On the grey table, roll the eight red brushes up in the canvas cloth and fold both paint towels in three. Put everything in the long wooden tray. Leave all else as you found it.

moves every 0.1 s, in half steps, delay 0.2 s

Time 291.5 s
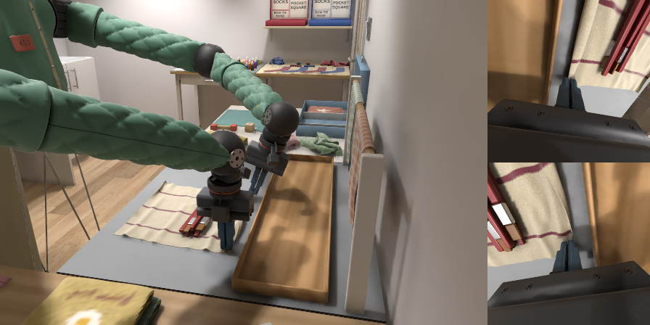C523 R491622433500600500597500476002e395515365 L506618492469595507408468521002e469544603

R488462504498502496500 L486472508496502486500
R486466504498500494500 L484472506496502486500
R482470504498500494500 L482474504496502486500
R478472506498500494500 L478472506496500486500
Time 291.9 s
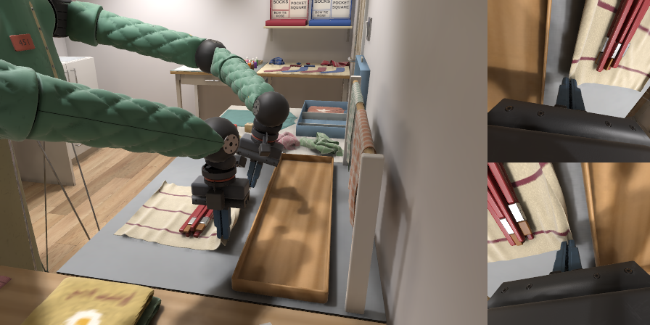C523 R489614433504600499597496475002e391512363 L503613494478597505406478524002e470541609

R476472506498500492500 L474472508498500486500
R474476506498500492500 L472476508498500486500
R474478508498500492500 L474480508496500486500
R472482508498500492500 L474482508496500486500
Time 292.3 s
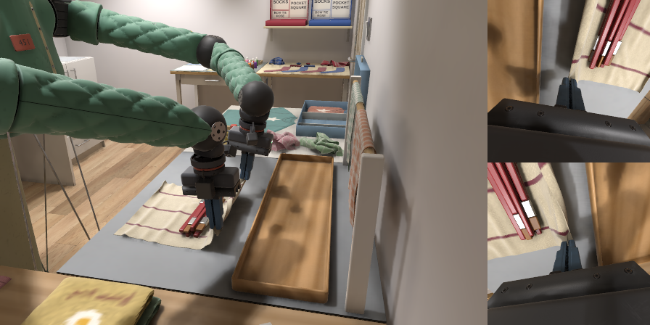C523 R484609434510599498596490475002e386510360 L498608494490599503404490525002e470537615

R472486508498500490500 L472484508498500486500
R470488508498500490500 L470488508498500486500
R468490508498500490500 L470490510496500486500
R470490508498500490500e486500494 L470492510496500486500
